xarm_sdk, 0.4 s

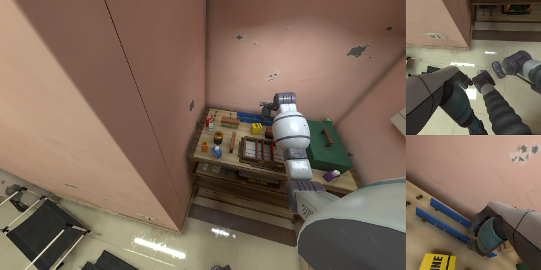R 696 -671 831, 0 0 -100, 82 -57 0, 15, tips 21 40 154, 34 76 155, 9 76 155. L 74 144 673, -78 -5 -63, -63 -3 78, 119, tips 21 14 152, 30 -130 154, 6 -130 154. Base. Camera 169 -28 1477, 62 -24 -75, -36 -93 0
right.set_servo_cartesian([695.8, -671.2, 831.2, 179.9, 0.0, 54.9])
right.set_gripper_position(110)
right.move_thumb(21.4, 40.0, 153.6)
right.move_index(34.0, 75.9, 154.7)
right.move_middle(9.3, 75.7, 154.6)
left.set_servo_cartesian([73.5, 143.7, 673.4, 129.0, -0.4, -87.0])
left.set_gripper_position(850)
left.move_thumb(21.4, 13.5, 151.9)
left.move_index(29.9, -129.6, 153.6)
left.move_middle(5.8, -130.1, 154.5)
base.move(0.0, 0.0, 0.0)

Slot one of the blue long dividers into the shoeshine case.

right.set_servo_cartesian([696.4, -671.4, 807.9, 179.9, 0.0, 55.0])
right.set_gripper_position(30)
right.move_thumb(21.4, 46.0, 153.6)
right.move_index(34.0, 70.9, 154.7)
right.move_middle(9.3, 70.7, 154.6)
left.set_servo_cartesian([73.7, 143.6, 673.4, 129.0, -0.4, -87.0])
base.move(-0.1, 0.1, 0.0)
